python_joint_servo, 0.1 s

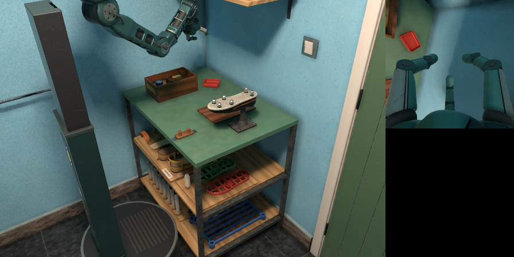R joints -20 45 81 24 -108 22, 667 282 360, 72 42 -55, 67 -20 71, 57, tips 0 -37 153, 33 19 153, -32 19 152. Torso joints 811. Base. Camera -256 -1260 913, 40 73 -55, 86 -51 -5
arm.servo_j([-0.349, 0.791, 1.420, 0.415, -1.891, 0.383])
arm.gripper.move(0.057)
arm.move_thumb(0.000, -0.037, 0.153)
arm.move_index(0.033, 0.019, 0.153)
arm.move_middle(-0.032, 0.019, 0.152)
torso.move(0.811)
base.move(0.000, 0.000, 0.000)

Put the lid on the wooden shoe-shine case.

arm.servo_j([-0.302, 0.764, 1.466, 0.512, -1.876, 0.677])
arm.gripper.move(0.058)
